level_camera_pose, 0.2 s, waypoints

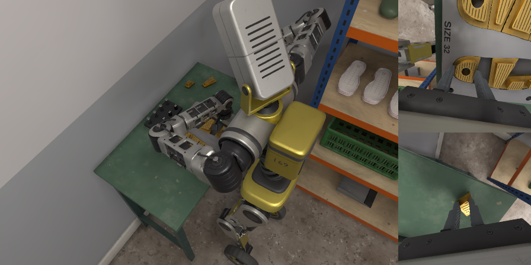R 148 1131 1016, 0 100 0, 100 0 -1, 20. L 19 1115 757, 0 100 0, -76 0 65, 43. Base. Camera 1169, -7 83 56, 100 8 0
R537783504500600500600500499020 L505779439500600500424500565043 B500500500

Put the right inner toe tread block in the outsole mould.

R534776502500600500599500489014 L503777438500600500424500565043
